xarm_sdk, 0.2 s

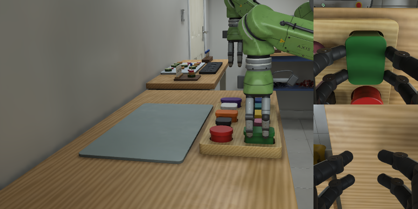R 341 -459 138, 0 0 -100, -1 100 0, 31, tips 18 -24 147, 18 24 146, -18 24 146, -18 -24 146. L 245 175 58, -1 0 -100, 2 100 0, 46, tips 18 31 146, 18 -32 146, -18 -31 146, -18 32 146. Base. Camera 244 1045 342, 28 -93 -24, -96 -27 -5
right.set_servo_cartesian([341.3, -458.8, 138.4, -180.0, 0.3, -179.7])
right.set_gripper_position(212)
right.move_thumb(18.1, -23.8, 146.7)
right.move_index(18.4, 23.7, 146.5)
right.move_middle(-18.4, 24.1, 146.5)
right.move_ring(-18.4, -23.9, 146.3)
left.set_servo_cartesian([245.1, 175.0, 58.5, 179.9, -0.5, 178.9])
left.set_gripper_position(311)
left.move_thumb(18.5, 30.6, 146.4)
left.move_index(18.4, -31.6, 146.2)
left.move_middle(-18.4, -30.7, 145.8)
left.move_ring(-18.4, 31.9, 146.0)
base.move(0.0, 0.0, 0.0)

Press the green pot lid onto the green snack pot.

right.set_servo_cartesian([341.5, -458.6, 138.5, -179.9, 0.2, -179.7])
right.set_gripper_position(216)
right.move_thumb(18.5, -23.4, 146.8)
right.move_index(18.4, 24.0, 146.3)
right.move_middle(-18.4, 24.2, 146.4)
right.move_ring(-18.4, -24.0, 146.2)
left.set_servo_cartesian([244.4, 174.9, 49.4, 179.8, -0.6, 178.9])
left.set_gripper_position(203)
left.move_thumb(18.5, -6.4, 129.4)
left.move_index(18.4, 18.4, 120.2)
left.move_middle(-18.4, 16.3, 121.8)
left.move_ring(-18.4, -15.1, 123.0)
base.move(0.1, 0.0, 0.0)
